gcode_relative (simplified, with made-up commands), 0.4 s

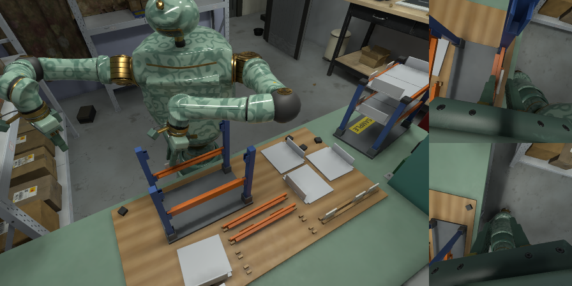R 394 -381 294, 0 0 -100, -55 -83 0, 36. L 386 -29 210, 16 -29 -94, -88 -48 0, 21. Base. Camera 895 170 813, -70 -6 -71, -4 100 -5

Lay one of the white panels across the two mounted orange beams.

T2 G91 G1 X0.4 Y51.7 Z49.0 A3.6 B1.9 C13.6 S22.8
